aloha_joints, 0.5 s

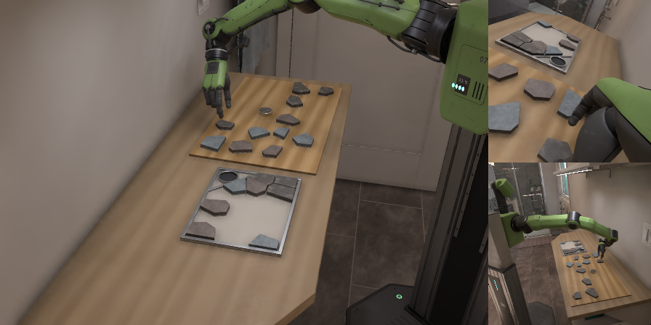R joints -56 104 49 72 78, 355 -591 68, -13 16 -98, 78 63 0, 32, tips 15 14 124, 15 79 125, 6 44 74, -10 41 66. Torso joints 665. Base. Camera 1077 561 732, -48 -70 -53, -83 56 1
[-0.983, 1.823, 0.864, 1.257, 1.369, 0.34, 0.015, 0.014, 0.124, 0.015, 0.079, 0.125, 0.006, 0.044, 0.074, -0.010, 0.041, 0.066, 0.665, 0.000, 0.000, 0.000]

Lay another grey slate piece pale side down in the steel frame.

[-0.979, 1.825, 0.853, 1.274, 1.374, 0.33, 0.015, 0.015, 0.124, 0.015, 0.080, 0.125, 0.006, 0.044, 0.074, -0.010, 0.041, 0.065, 0.617, 0.000, 0.000, 0.000]
